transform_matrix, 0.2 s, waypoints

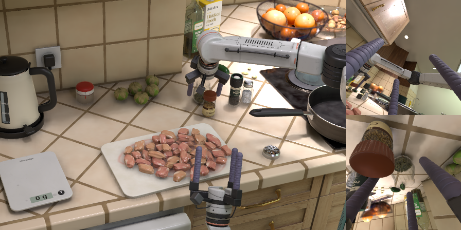R 700 -652 68, 21 -42 -88, 57 79 -24, 98. L 465 -192 179, 17 -50 85, -74 50 44, 116. Camera 137 965 1102, 32 -76 -56, -91 -41 5
right matrix: -0.796 0.568 0.209 0.700 0.453 0.788 -0.417 -0.652 -0.401 -0.237 -0.885 0.068; gripper: 0.098
left matrix: 0.645 -0.745 0.171 0.465 0.707 0.498 -0.501 -0.192 0.288 0.444 0.848 0.179; gripper: 0.116

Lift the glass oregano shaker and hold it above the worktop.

right matrix: -0.795 0.567 0.215 0.704 0.450 0.789 -0.418 -0.662 -0.407 -0.236 -0.883 0.048
left matrix: 0.645 -0.745 0.170 0.465 0.707 0.499 -0.501 -0.192 0.289 0.443 0.849 0.179
